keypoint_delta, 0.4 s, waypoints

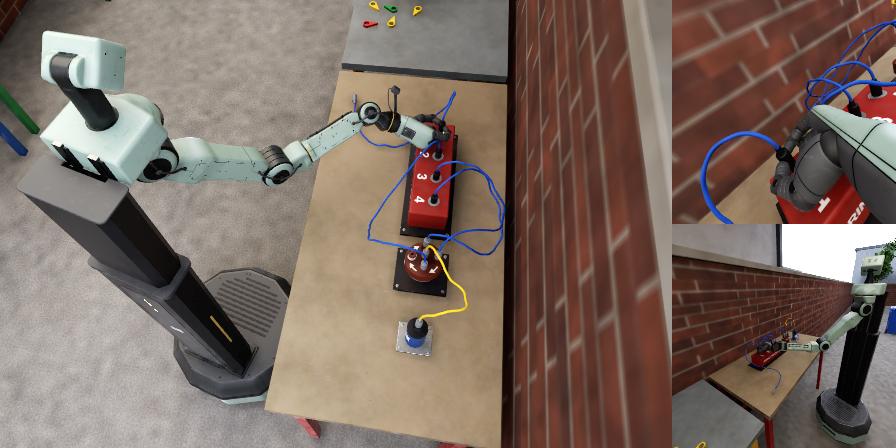R 279 1344 1084, 78 42 47, 51 0 -86, 5, tips 23 38 128, 24 71 131, 8 54 75, -13 52 67. Base. Camera 2345, -5 88 48, 100 6 0

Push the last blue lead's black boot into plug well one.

R499510500503499495497499504t502513494i503485491m500500500r500500499
